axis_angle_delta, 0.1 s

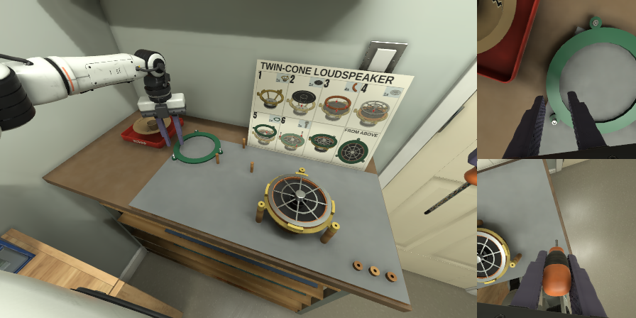R 416 -286 292, 0 0 -100, -48 -88 0, 29. L 582 375 57, -1 -1 -100, 44 -90 0, 34. Base. Head 15 45. Camera 149 22 477, 68 18 -71, 26 -97 0

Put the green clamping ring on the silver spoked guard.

right position: 0.0 0.0 0.0; gripper: 1.9
left position: 0.2 0.5 -0.1; rotation: 0.71 -0.61 0.36 0.8
base: 0.0 0.0 0.0
